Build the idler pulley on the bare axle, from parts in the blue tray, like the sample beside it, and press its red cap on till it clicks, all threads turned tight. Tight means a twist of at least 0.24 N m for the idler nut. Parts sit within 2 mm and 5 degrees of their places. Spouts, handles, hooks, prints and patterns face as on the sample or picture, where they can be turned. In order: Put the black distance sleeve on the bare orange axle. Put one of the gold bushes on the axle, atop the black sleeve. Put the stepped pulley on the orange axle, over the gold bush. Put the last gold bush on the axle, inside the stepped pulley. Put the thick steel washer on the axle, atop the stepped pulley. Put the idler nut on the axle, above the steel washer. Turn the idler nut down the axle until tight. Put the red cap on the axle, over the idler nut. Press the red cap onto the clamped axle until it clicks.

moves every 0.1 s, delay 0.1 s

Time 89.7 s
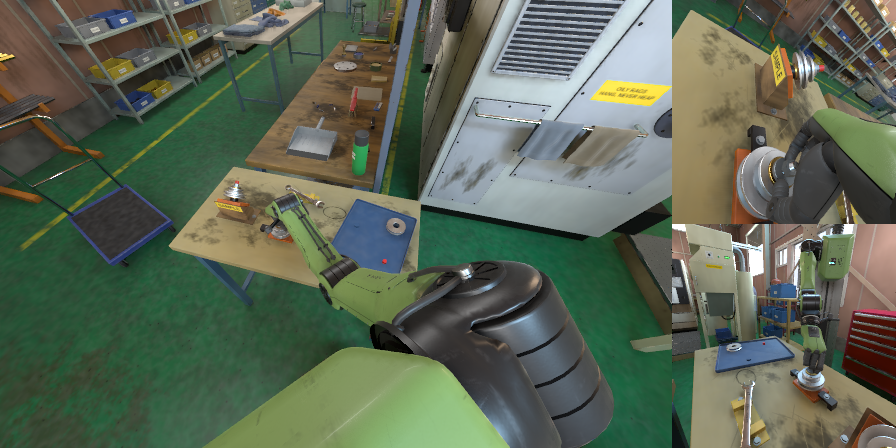C554 R446674376507599508431499572014t518528607i517568608m507544574r490541566e503622297 E468554

R494500510500500500500
R486499502500497500500
R483500491500495500500
R484499485500494500500
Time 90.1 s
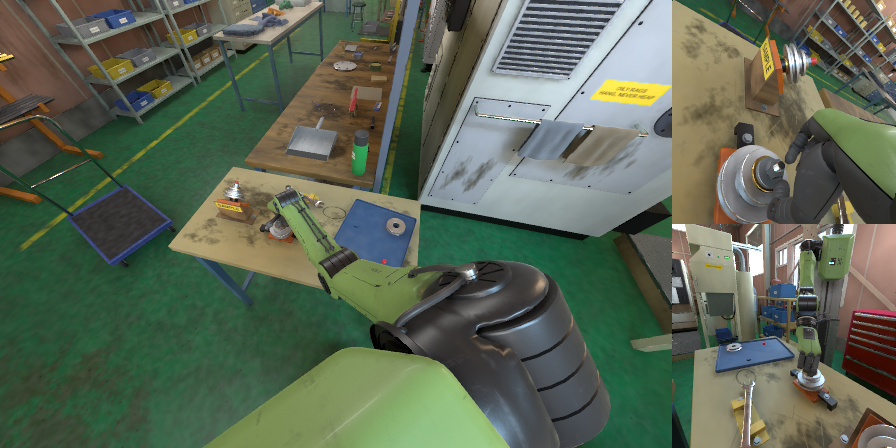C554 R445675380508599507432500573012t517528606i517566608m507544574r490541566e501619301 E468554

R489499482
R497500486500498500500t504502499
R508501494500501500500t501501500
R516500504500504500500
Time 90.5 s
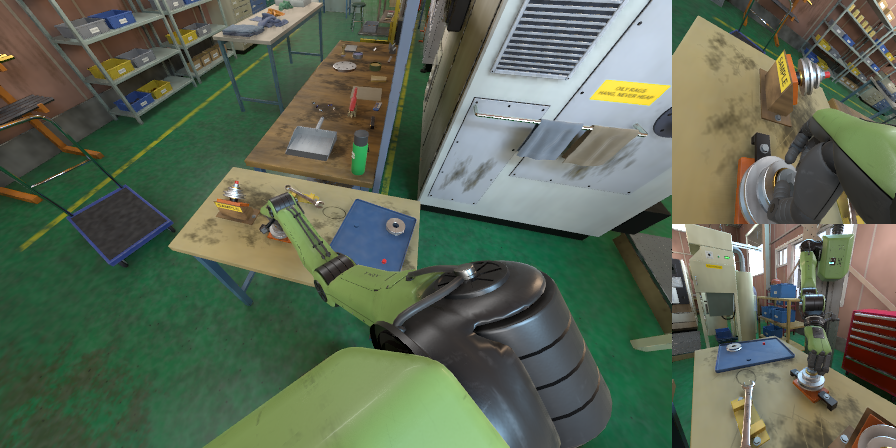C554 R442674374507599508427500569012t517528606i517566608m507544574r490541566e500621297 E468554

R519501512500506500500
R514501517500506500500m499499501
R506501516
R495499510500500500500
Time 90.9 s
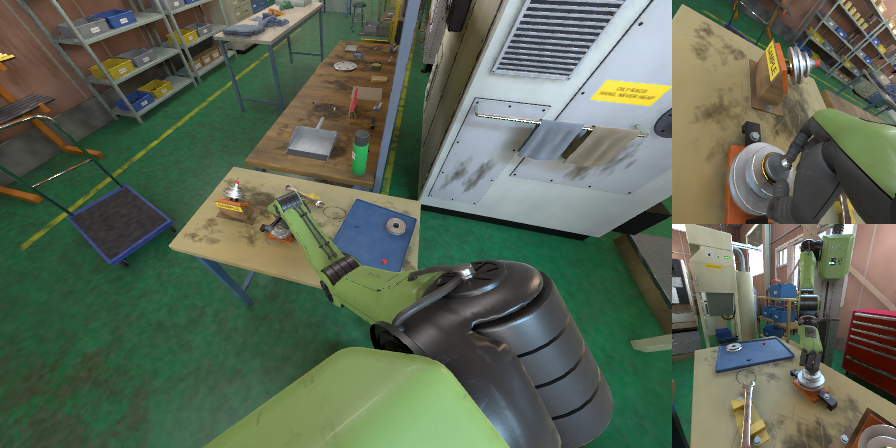C554 R448675378508599507432500574012t518528607i517566608m506544574r490541566e503621299 E468554

R486499501500497500500
R482500492500495500500
R485500485500494500500
R488500482500495501500t503501499
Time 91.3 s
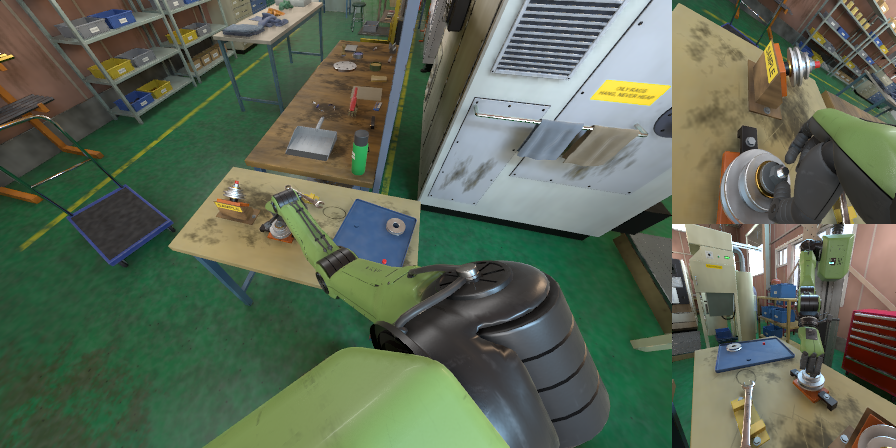C554 R444675379508599507430500572012t515527607i518566608m506543575r490541566e500618301 E468554

R497500487500498500500t504501499
R508501494500501500500t501500499
R517500504500504500500
R520501511499506500500m501501500
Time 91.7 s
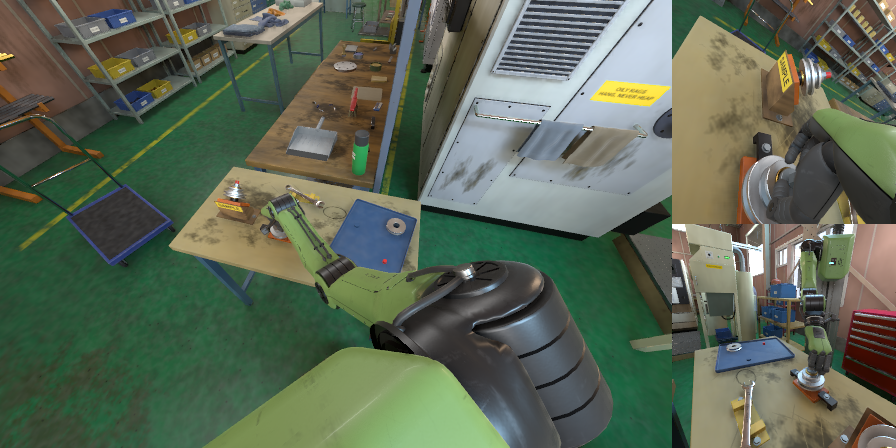C554 R443674374507599508428500569012t518528606i518566608m506543574r490541566e502622296 E468554

R514501516499506500500
R506501517500504500500
R494500510500500500500
R486499502500497500500
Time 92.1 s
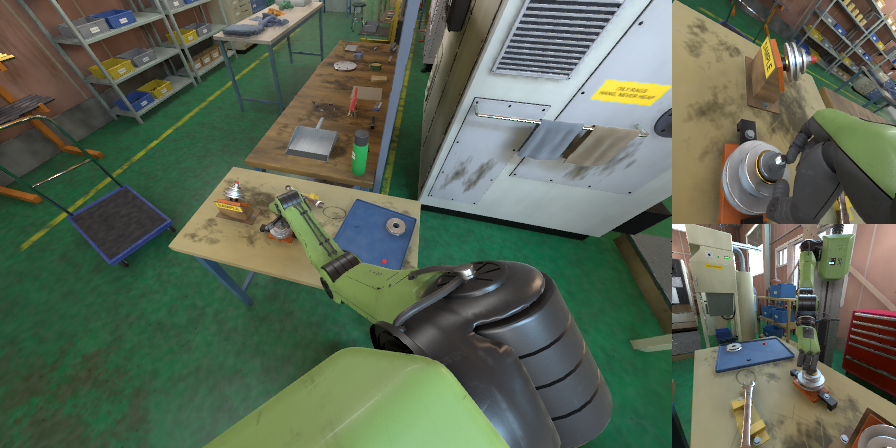C554 R448675380508599507433500574012t518528606i517566608m507544574r490541566e503620300 E468554

R483499492500495500500
R484500485501494500500
R489500482500495501500
R497499486t503502500
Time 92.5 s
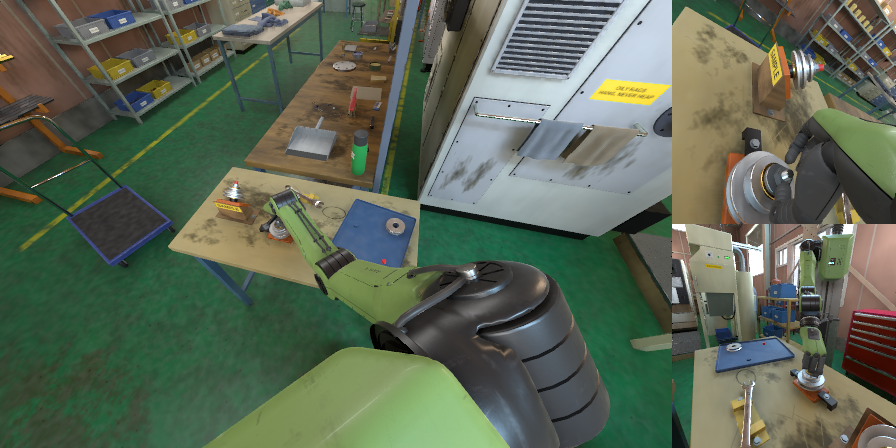C554 R442675377507599507429500570014t515526607i517566608m507544574r490541566e499619299 E468554

R509500495500501500500t500501500
R517500504500504500500
R519501512500506500500
R514501516500506500500m499500500
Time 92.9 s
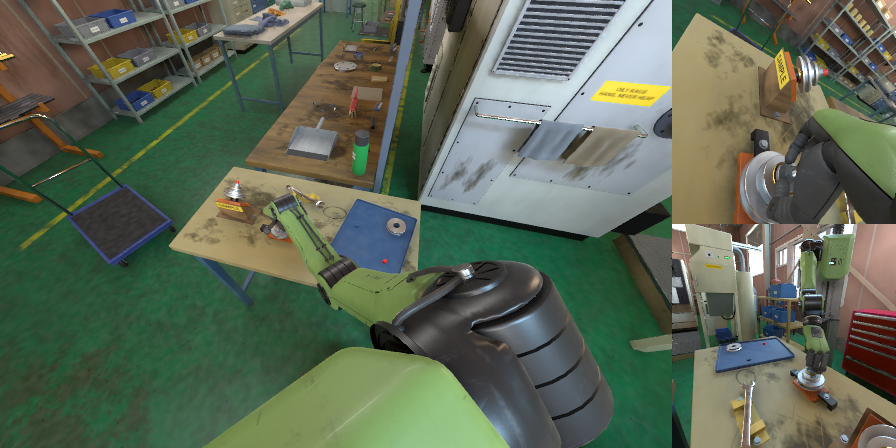C554 R445674375507599508429500571012t518528606i517567608m507544574r490541566e502622296 E468554

R505501515
R495500510
R486499502500497500500
R482500492500495500500
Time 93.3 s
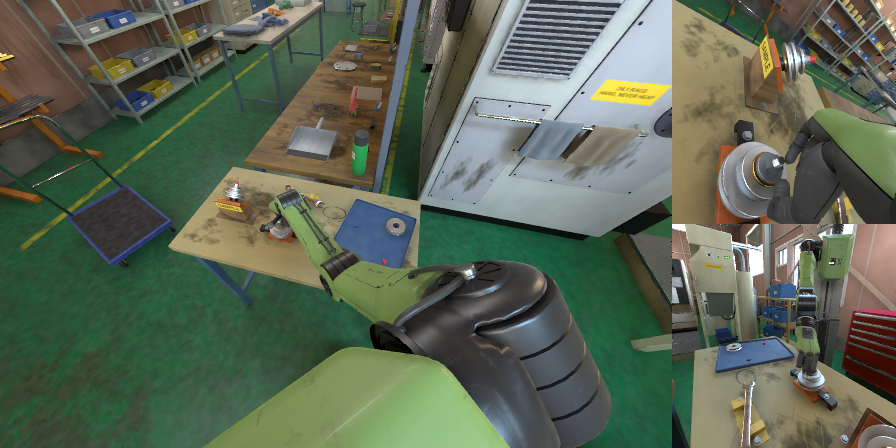C554 R447675381507599507433500574012t517528606i518566608m506544574r490541566e502619301 E468554

R484499485500494500500
R488499481500495500500
R497500487500498500500t504501499
R508501494500501500500
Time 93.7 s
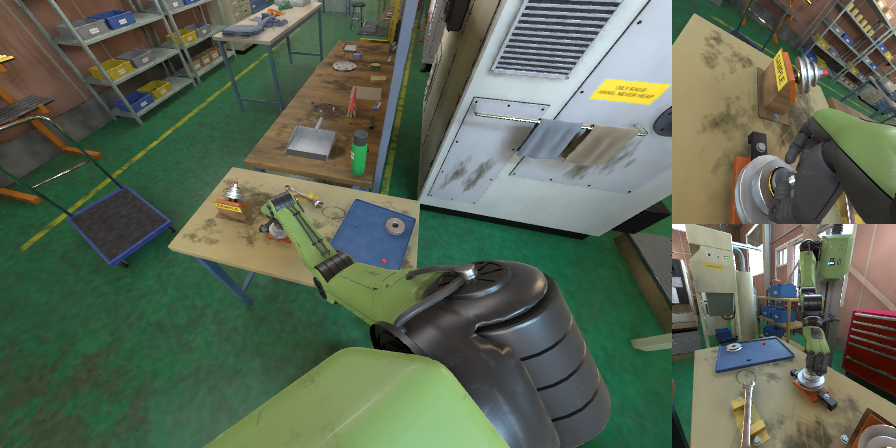C554 R441674376507599508427500569012t517528606i518566608m506544574r490541566e499620298 E468554

R517500505500504500500t501500500
R520501512500506500500t499500500
R514501516500506500500t499500500
R507501516500504500500
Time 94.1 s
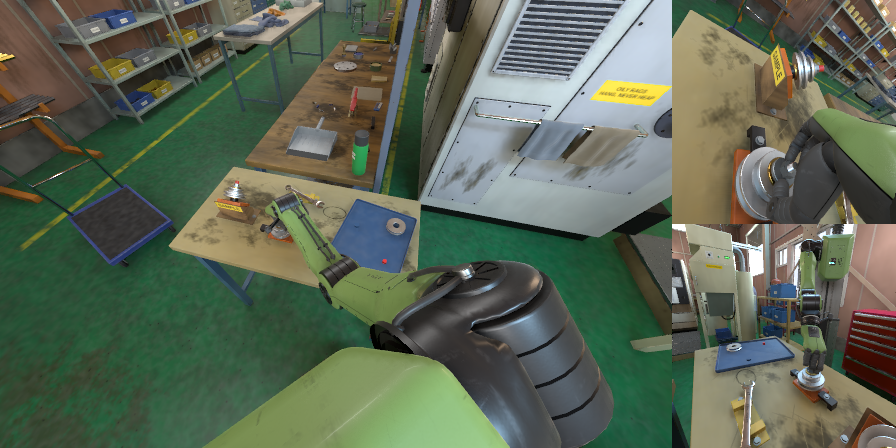C554 R446674377507599508431499572013t518528606i517568608m506544574r490541566e503622297 E468554

R501499510500502500500
R500499504
hold
hold
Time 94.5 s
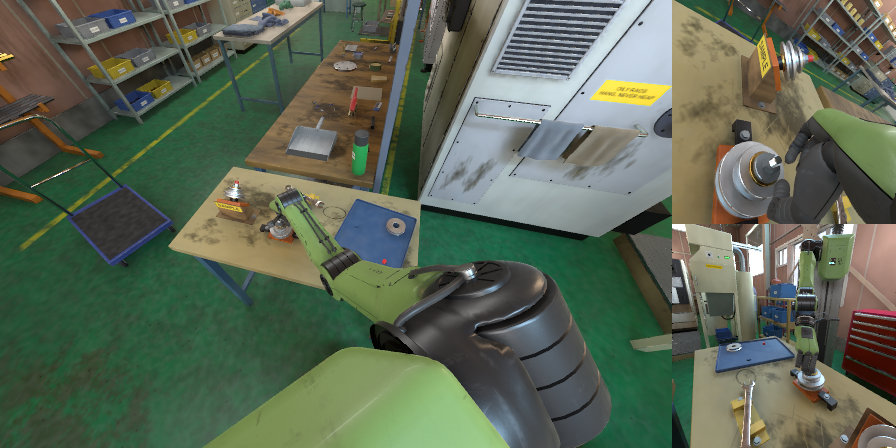C554 R448674381508599507434500575012t517528606i518566608m506544574r490541566e503620300 E468554

R493500500500498500500
R486500498500496500500
R482500491500495500500
R484500484500494500500
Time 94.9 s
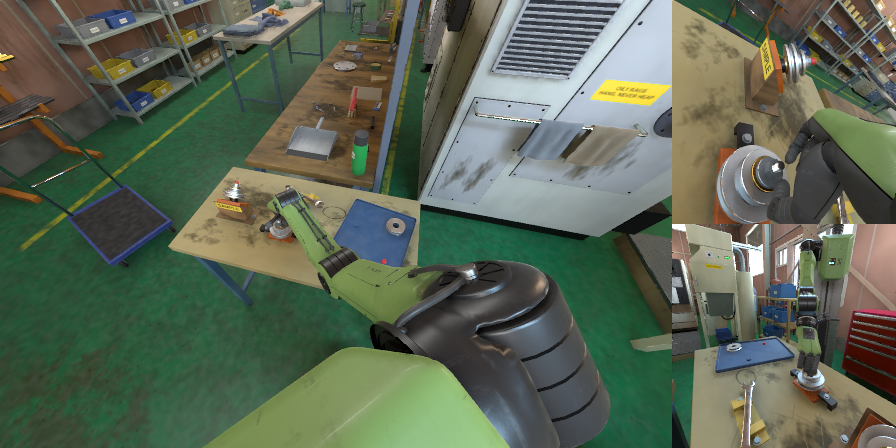C554 R445675381508599507432500573012t517528606i518566608m506544574r490541566e501619301 E468554

R489499481t503501500
R497499486500498500500
R509501495500501499500
R516501504500504500500
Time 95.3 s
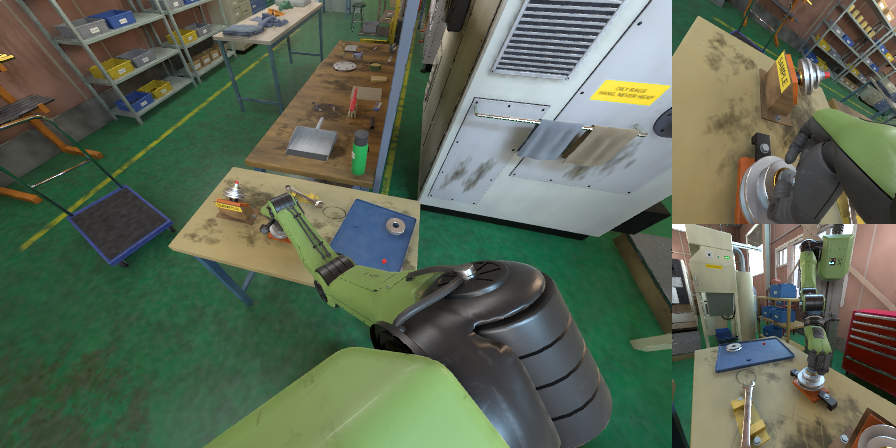C554 R442674374507599508427500569012t517528606i518566608m506544574r490541566e500621297 E468554

R518501512500506500500
R515501516500506500500
R506500516
R495500510
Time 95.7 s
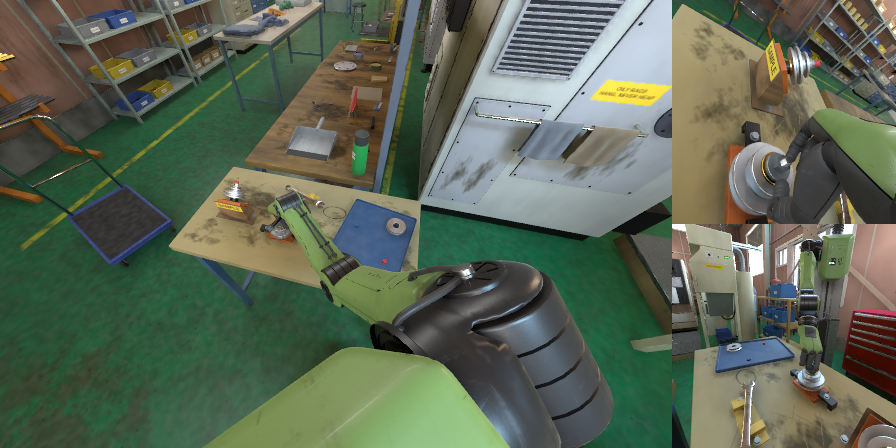C554 R448675378508599507432500574012t518528607i517567608m506544574r490541566e503621298 E468554

R486499501500497500500
R482500492500495500500
R484499486500494500500
R488499482500495500500
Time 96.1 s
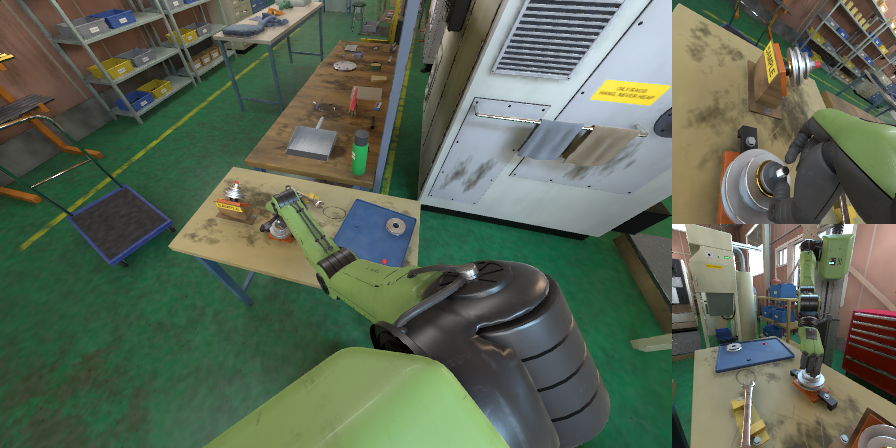C554 R444675379508599507430500572014t515526607i518566608m506544574r490541566e500619300 E468554

R498500487
R509501494500501500500
R517500504500504500500
R519501512500506500500
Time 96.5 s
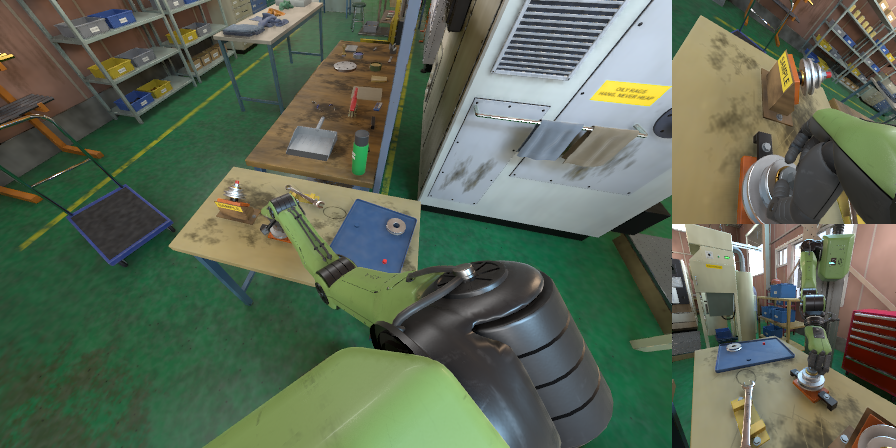C554 R443674374507599508428500569012t518528607i518566608m506544574r490541566e502622296 E468554

R514501517500506500500
R506501516500504500500
R495500509500500500500
R486499502500497500500
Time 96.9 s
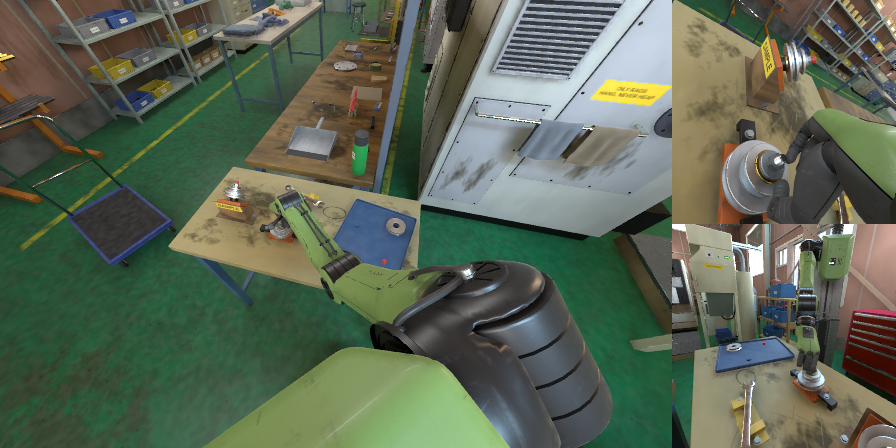C554 R448675380508599507433500574012t518528607i517566608m506544574r490541566e503621299 E468554

R483499492500495500500
R484499485500494500500
R489500482
R497500486500498500500
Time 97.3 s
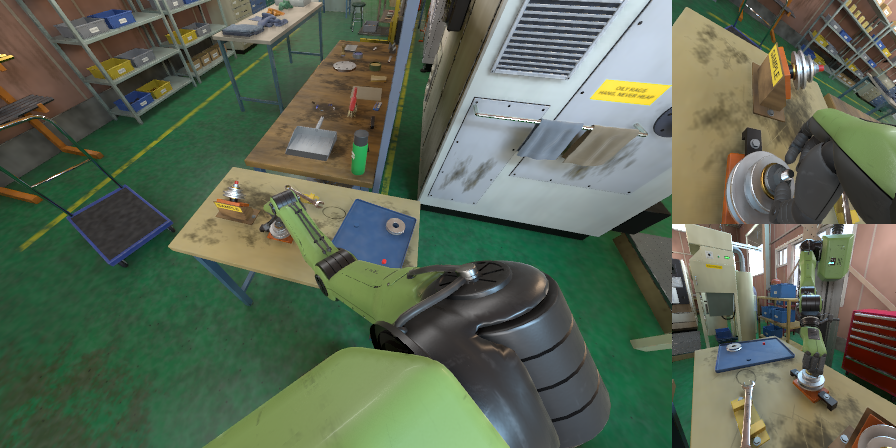C554 R442675377507599508429500570014t515526607i518566608m506544574r490541566e499619299 E468554

R509501494500501500500
R517500504500504500500
R519500512500506500500
R515501517500506500500m501500501
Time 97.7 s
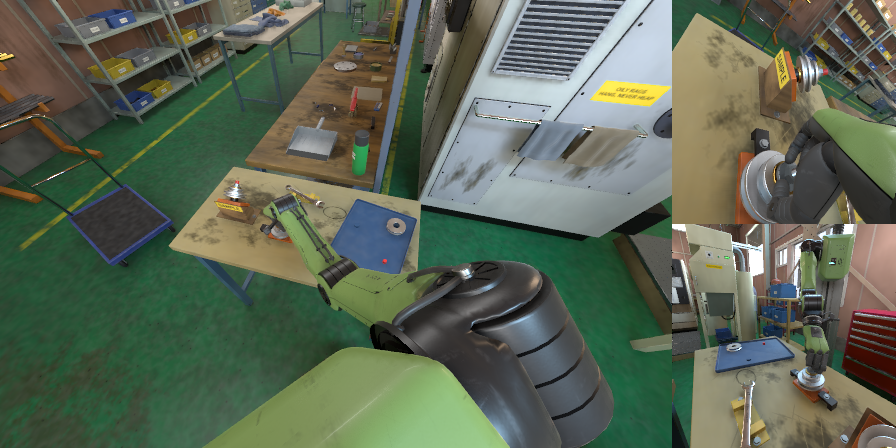C554 R445674375507599508429500571013t518528607i518567608m506544574r490541566e502622296 E468554

R506501516
R495500510500500500500
R486499501500497500500
R482500492500495500500
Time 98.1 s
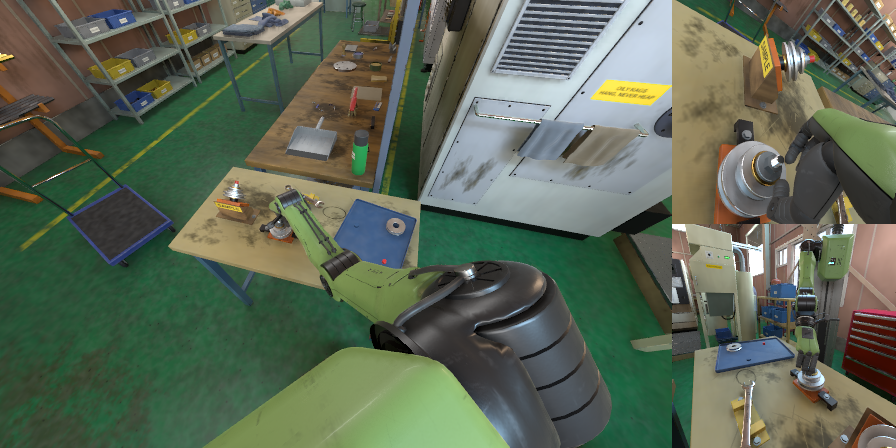C554 R447675381508599507433500574012t518528607i517566608m507544574r490541566e502620300 E468554

R484500485500494500500
R488500482500495500500m499500500
R498500487500498500500t503502499
R509500494500501500500t501501499
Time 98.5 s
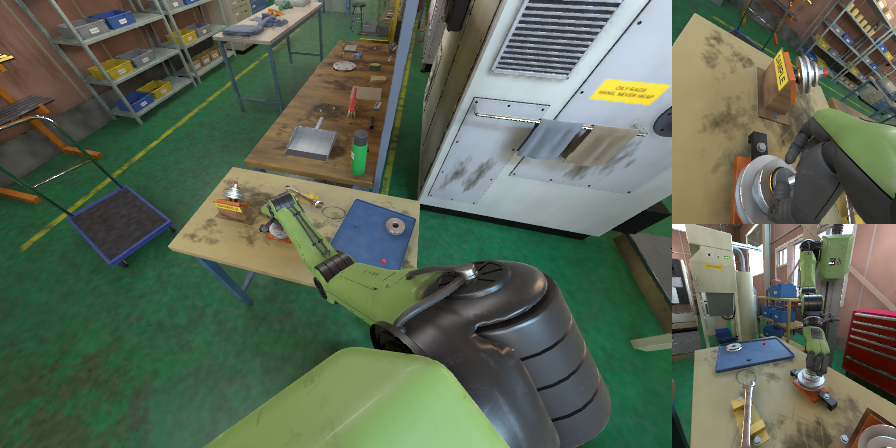C554 R441674376507599508427500569012t517527607i517566608m506544574r490541566e499620298 E468554

R517500504500504500500
R519501512500506500500t499500500
R514501517500506500500
R507501517499504500500
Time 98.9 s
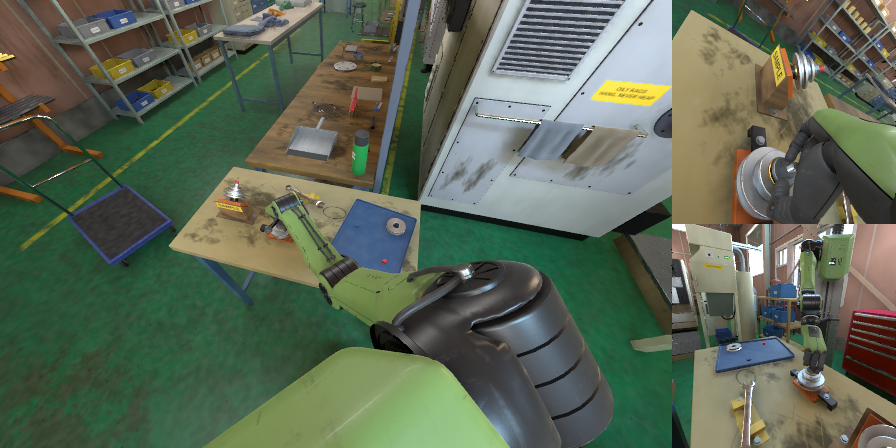C554 R446674377507599508431499572013t518528606i517568608m506544574r490541566e503622297 E468554

R502500510500502500500
hold
hold
hold
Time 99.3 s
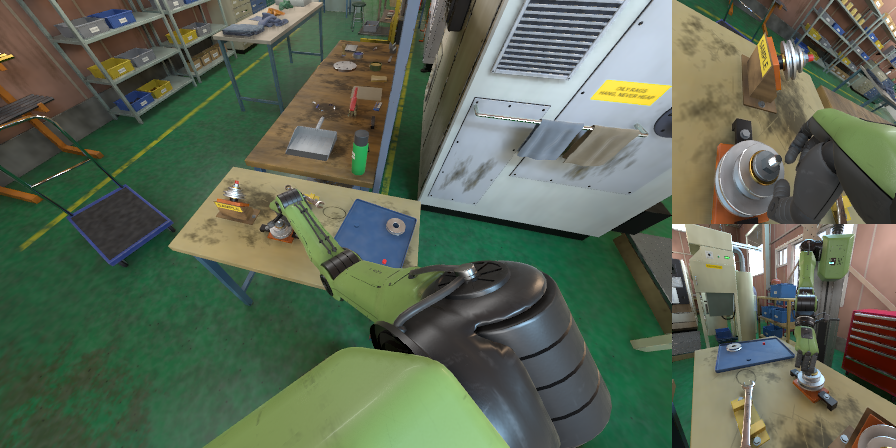C554 R448675381508599507433500575012t517528606i518566608m506544574r490541566e503620300 E468554

R496500497502494497500
R492499493504488495500
R490498490505486494500
R490499490505486495500
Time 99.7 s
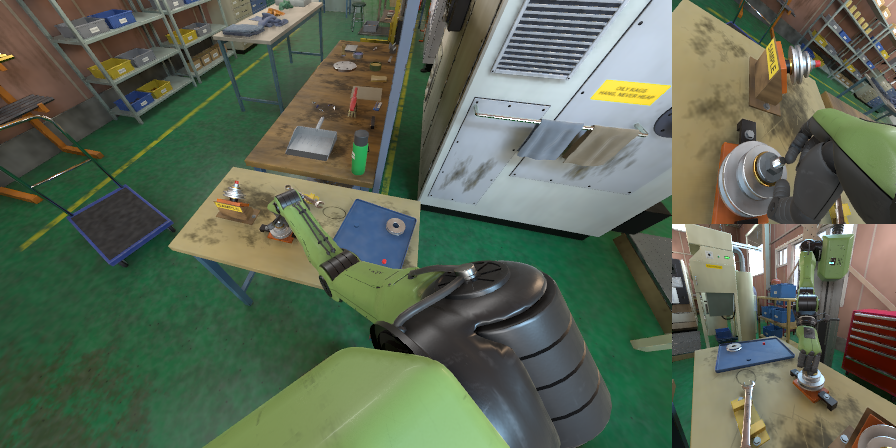C554 R447674379511599511427500569012t517528606i518566608m506544574r490541566e502620299 E468554

R494499494504491497500
hold
hold
hold
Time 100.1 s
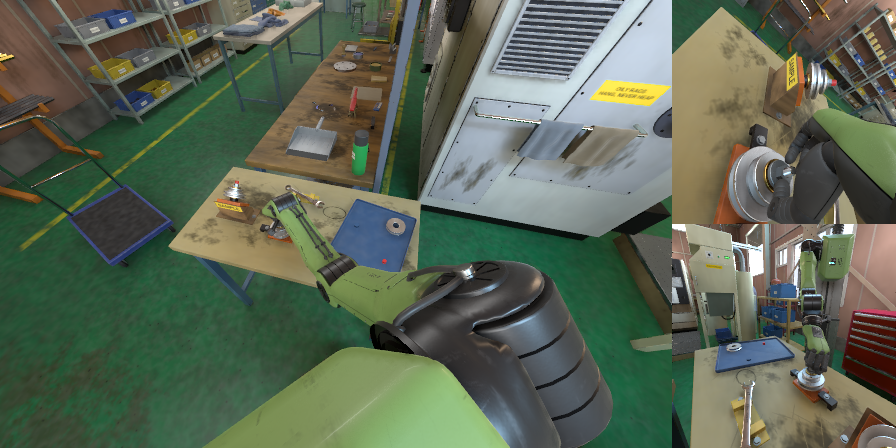C554 R445674377514597518419501559012t517528606i518566608m506544574r490541566e501621297 E468554

R499500500t500504500i500496500
Rt500505500i500495500
Ri500495500
Rt500499500i500495500
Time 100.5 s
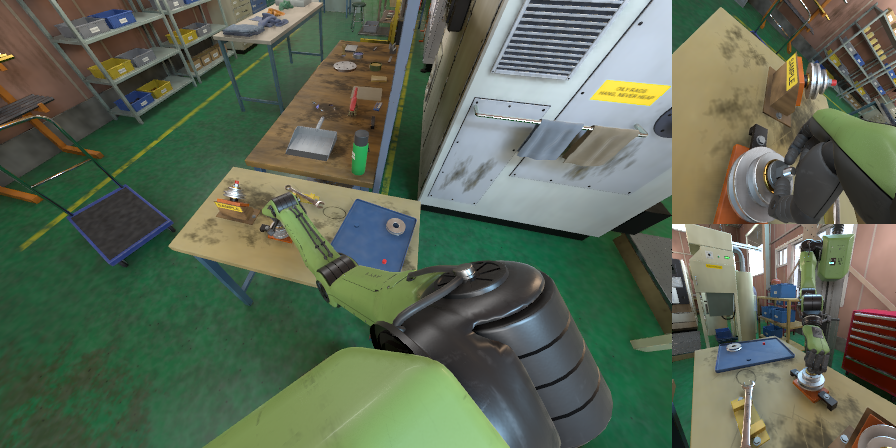C554 R444674377514597518419501559008t517531606i518563608m506544574r490541566e501621297 E468554

Rt501497500i501495500
Rt501506497i502493496m500500499r500500499
Rt502515493i503486491m500500497r500500497
Rt502517491i503486490
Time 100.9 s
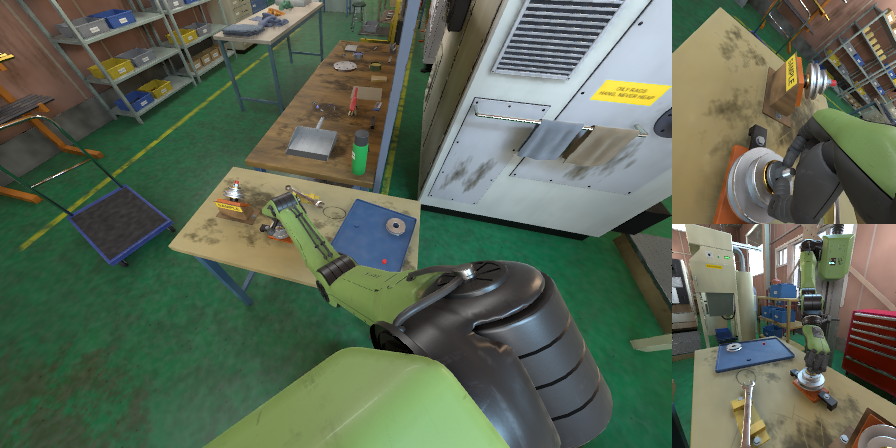C554 R444674377514597518419500559006t518530606i519560608m506544574r490541565e501621297 E468554

Rm500500497r500500497
Rt502518490i504483490m500500497r500500497
Rt502518490i504482489m500500497
Rt502519490m500500497r500501497
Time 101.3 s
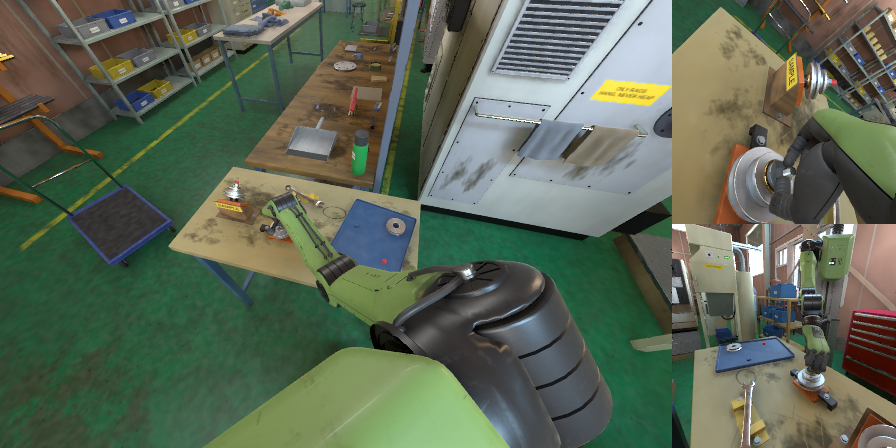C554 R444674377514597518419501559005t517532606i518560608m506544570r490541561e501621298 E468554

Rt502519489i504481488m500500497
R500500500499501500500m500500497r500501497
R500501500496506503500t502520488i504480487m500500497
R500502500494512506500t503521487r500501498
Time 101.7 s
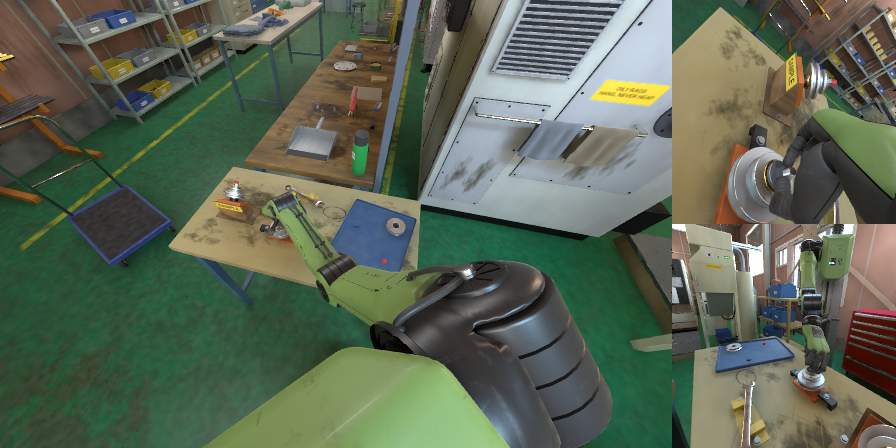C554 R444674377514598517419501559005t517532607i518560608m506544566r490542558e501621298 E468554

R500502500492515507500t503522486i504479486m500501498
R501502500492515507500r500501499
R501502500493515508500
R502502500493516508500
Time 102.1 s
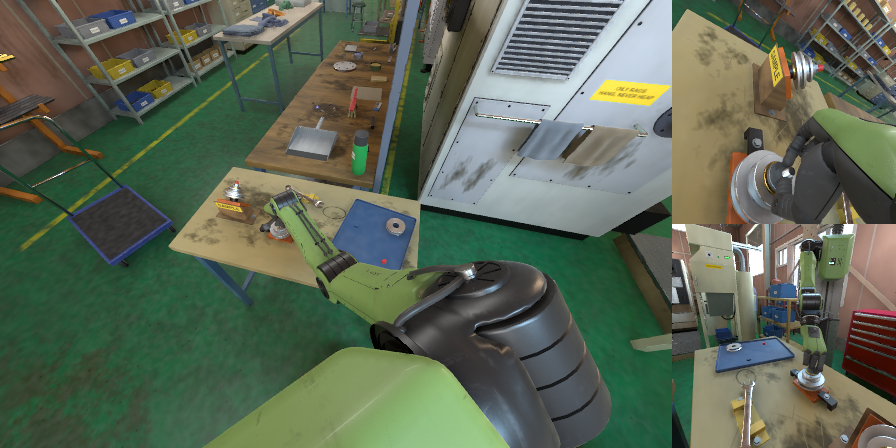C554 R444674377506600505432501573005t516532607i519560608m506545563r490543556e501620299 E468554

R502502500494516509500
R502503500494516509500
R502503500495515509500
R502503500495515509500
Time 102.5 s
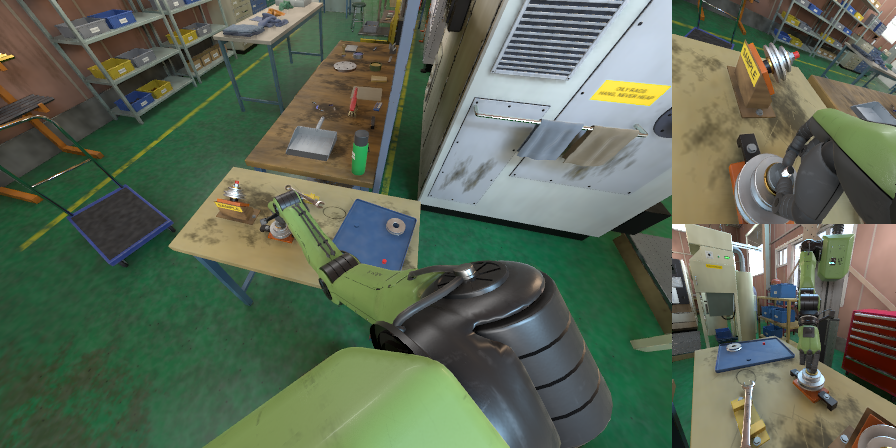C554 R444674377494600496450500587005t515533607i519560608m506545563r490543556e502621299 E468554

R503503499495516510500t506522485
R503503499496515510500
R502503499497510507500
hold
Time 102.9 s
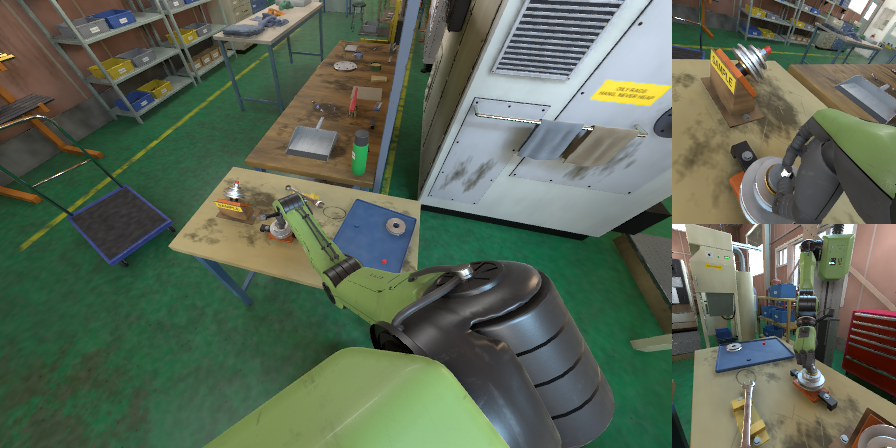C554 R444674377478597493470500595005t515533607i519560608m506545563r490543556e505623297 E468554

hold
hold
hold
R502503499499506504500
R503503499498512509500
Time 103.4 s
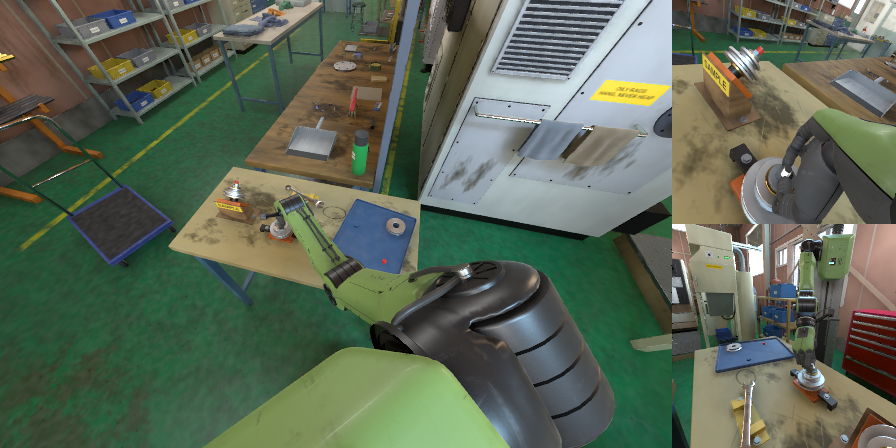C554 R444674377476597493473500596005t515533607i519560608m506545563r490543556e505623297 E468554

R503503498497515512500
R503503498497515513500
R503503498498512511500
R503503498499509509500
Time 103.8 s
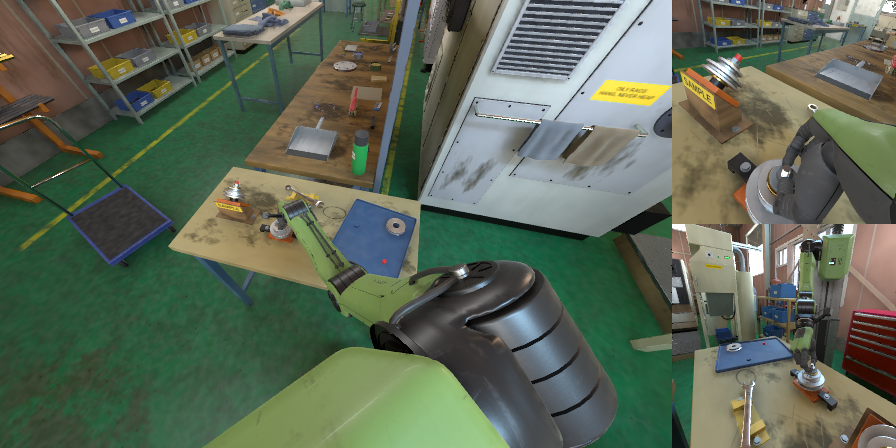C554 R444674377460591496491500600005t514533607i519561609m506545563r490543556e507626293 E468554

R503504498499508508500t508522484
R503504498499507508500
R503503498499505505500
hold
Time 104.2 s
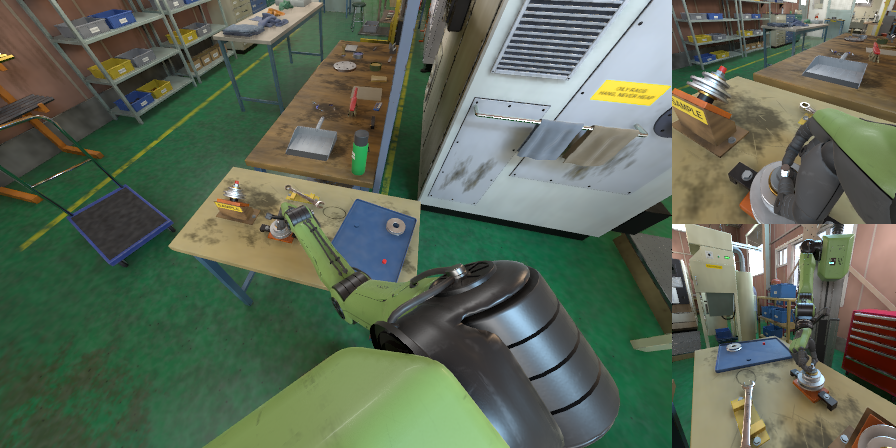C554 R443673377448586501502500600005t514533607i519561609m506545563r490543556e509628290 E468554

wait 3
Rt505512493i501488493
R502502499t499500500i500499500
R502502499499498496500t500498500i500501500
R502502499499495493500t500496501i501503500
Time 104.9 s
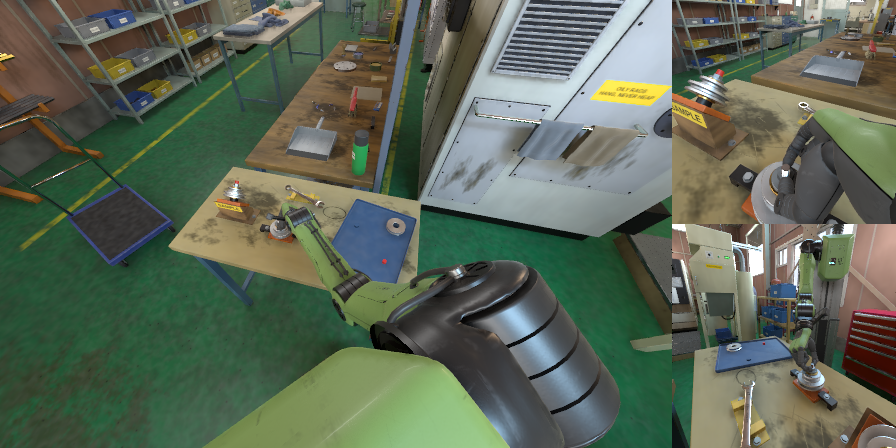C554 R443673377447585502503500600005t514533607i518562609m506545563r490543556e510628290 E468554

R501501500500491489500t500495501i500504500
R500500500501488487500t501496500i499505500m500499503r500499502
R499499500501487487500t502498499i498503498m500500506r500498506
R499499500502487488500t503499499i499501498m500500506r500497507
